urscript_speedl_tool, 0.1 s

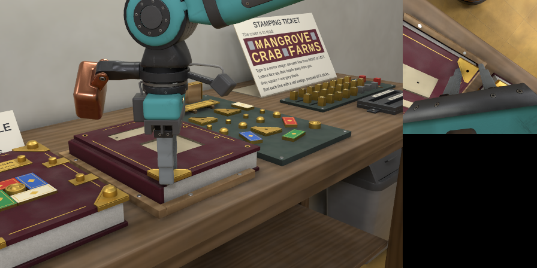R -52 267 619, 0 100 0, -4 0 -100, 41. Base. Camera 315, 0 32 95, 100 1 0

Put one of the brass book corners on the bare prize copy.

speedl(in_tool([0.000, 0.000, 0.000, 0.00, 0.00, 0.00]), a=5)
rq_move(169)
set_base([0.000, 0.000, 0.00])
